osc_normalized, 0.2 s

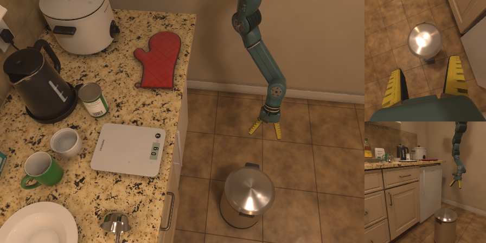R -123 213 628, -5 45 -89, 99 12 0, 92. Base. Camera -11 879 1760, 20 -47 -86, -94 -33 -3

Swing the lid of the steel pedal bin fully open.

[0.001, -0.001, -0.081, 0.000, 0.000, 0.000, -1.00, 0.000, 0.000, 0.000]
